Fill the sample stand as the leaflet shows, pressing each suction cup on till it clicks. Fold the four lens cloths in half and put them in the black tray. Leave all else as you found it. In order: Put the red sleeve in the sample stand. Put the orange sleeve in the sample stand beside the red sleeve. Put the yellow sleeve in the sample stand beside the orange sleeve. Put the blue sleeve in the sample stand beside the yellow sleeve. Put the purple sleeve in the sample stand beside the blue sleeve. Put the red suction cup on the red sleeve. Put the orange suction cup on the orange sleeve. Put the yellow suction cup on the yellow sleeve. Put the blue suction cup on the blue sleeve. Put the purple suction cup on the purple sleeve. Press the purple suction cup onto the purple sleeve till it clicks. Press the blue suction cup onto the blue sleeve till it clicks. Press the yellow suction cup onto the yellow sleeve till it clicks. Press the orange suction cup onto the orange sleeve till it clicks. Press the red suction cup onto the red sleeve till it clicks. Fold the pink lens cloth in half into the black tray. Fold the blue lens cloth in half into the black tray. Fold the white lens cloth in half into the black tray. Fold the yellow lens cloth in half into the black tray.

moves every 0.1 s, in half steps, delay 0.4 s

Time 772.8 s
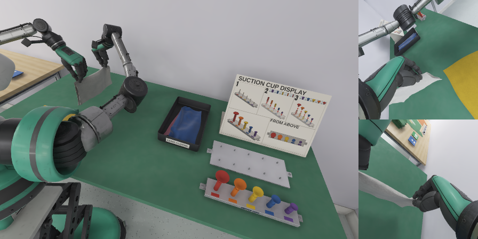C542 R410609475504599514410498544000t515533625i522546624m504544624r487547621l472549609e465593391 L395609429501600499405501531000t516451624i521437625m505454625r488451621l472448610e306580393

hold
hold
hold
hold
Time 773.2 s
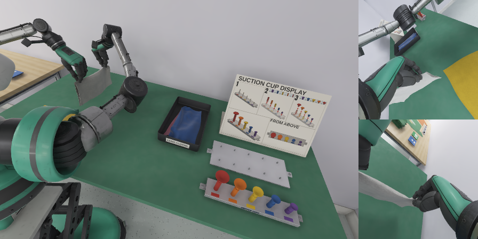C542 R410610475504599514410498544000t515533625i522546624m504544624r487547621l472549609e465593391 L395609429501600499405501531000t516451624i521437625m505454625r488451621l472448610e306580393

hold
hold
hold
hold
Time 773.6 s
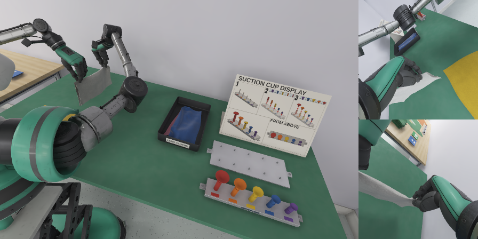C542 R410610475504599514410498544000t515533625i522546624m504544624r487547621l472549609e465593391 L395609429501600499405501531000t516451624i521437625m505454625r488451621l472448610e306580393

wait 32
Rt501509498
hold
hold
hold
Rt501509497
hold
hold
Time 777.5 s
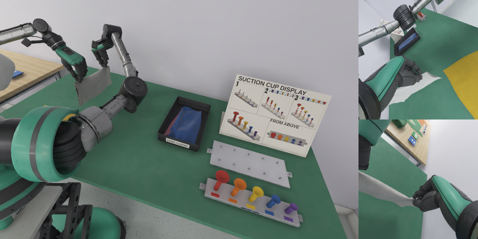C542 R410610475504599514410498544000t515533625i522547624m504544624r487547621l472549609e465593391 L395609429501600499405501531000t516451624i521436625m505454625r488451621l472448610e306580393

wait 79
B499498500
B498493500
B495485500
B493477500
B490470500
B488464499
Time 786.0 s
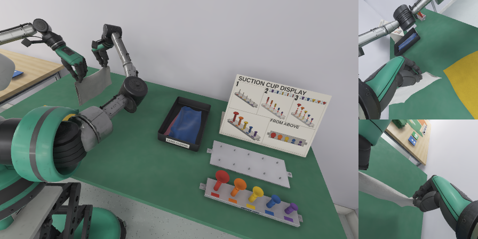C542 R410610475505599514410498544000t514534624i522547624m504544624r487547621l472549609e465593391 L395609429501600499405501531000t516450623i521436625m505455625r488451621l472448610e307580393

B486459499
B485454500
B484449500
B483446499
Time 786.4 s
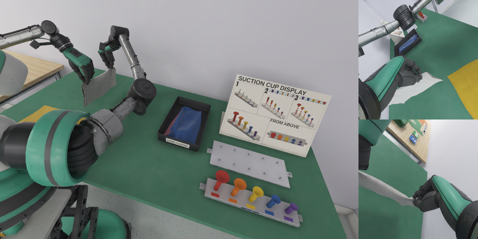C542 R421610472505599514410498544000t514534624i522547624m504544624r487547621l472549609e474593389 L406609426501600499405501531000t516450623i521436625m505455625r488451621l472448610e315580390

B482444499
B481443499
R499498498 B481443500
B482445500
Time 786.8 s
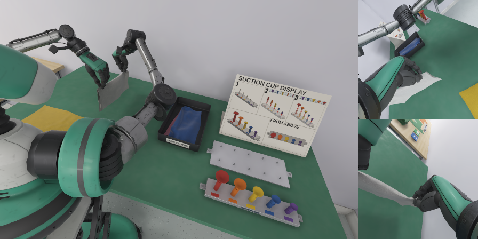C542 R441609466505599514410498544000t514534624i522547624m504544624r487547621l472549609e493593383 L425609420501600499405501531000t516450623i521436625m505455625r488451621l472448610e334580385

B483448500
B484451499
B486456499
B487461499
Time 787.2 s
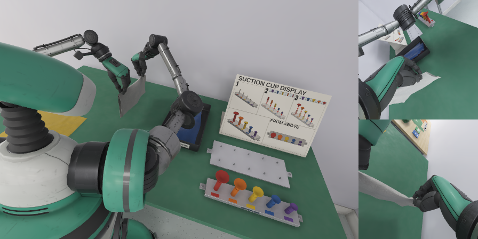C542 R465609459504599514410498544000t514534624i522547624m504544624r487547621l472549609e517593376 L450609412501600499405501531000t516450623i521436625m505455625r488451621l472448610e358580378

B489467500
B491474500
B494482500
B497489500
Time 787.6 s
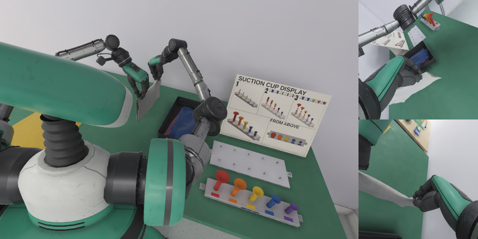C542 R485609453504599514411498545000t514534624i522547624m504544624r487547621l472549609e538593369 L470609406501600499405501531000t516450623i521436625m505455625r488451621l472448610e379580372

hold
hold
hold
hold
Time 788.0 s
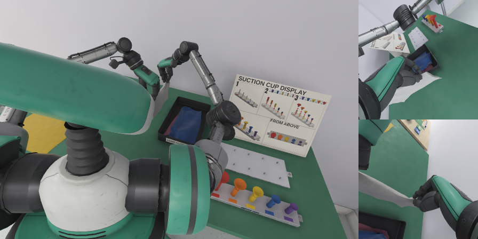C542 R495609449504599514411497545000t514534624i522547624m504544624r487547621l472549609e549593366 L480609403501600499405501531000t516450623i521436625m505455625r488451621l472448610e390580368

hold
hold
hold
hold
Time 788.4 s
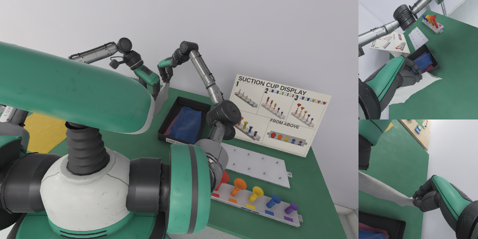C542 R495610450505599514410498545000t514534624i522547624m504544624r487547621l472549609e550593366 L480609404501600499405501531000t516450623i521436625m505455625r488451621l472448610e391580368

hold
hold
hold
hold
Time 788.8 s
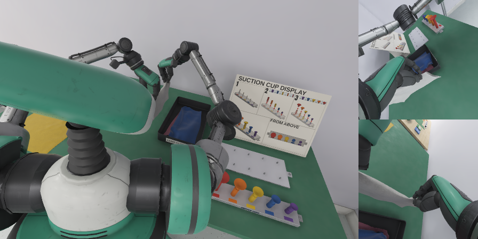C542 R495610450504599514410498545000t514534624i522547624m504544624r487547621l472549609e550593366 L480609403501600499405501531000t516450623i521436625m505455625r488451621l472448610e391580368

hold
hold
hold
hold
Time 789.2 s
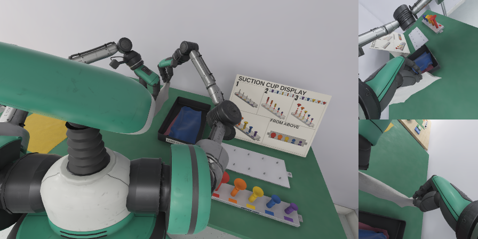C542 R495610450504599514410498545000t514534624i522547624m504544624r487547621l472549609e550593366 L480609403501600499405501531000t516450623i521436625m505455625r488451621l472448610e391580368

hold
R505502496 L505502496
R510506492 L513508493
R521514486 L521514488
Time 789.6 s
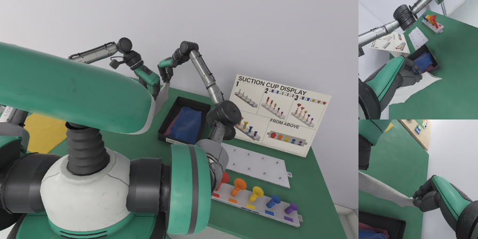C542 R495610450504599514410498545000t514534624i522547624m504544624r487547621l472549609e550593366 L480609403501600499405501531000t516450623i521436625m505455625r488451621l472448610e391580368

R530520483 L531520485
R536524481 L536524481501498502500
R535522479500498500500 L538524480
R536518481 L538520482
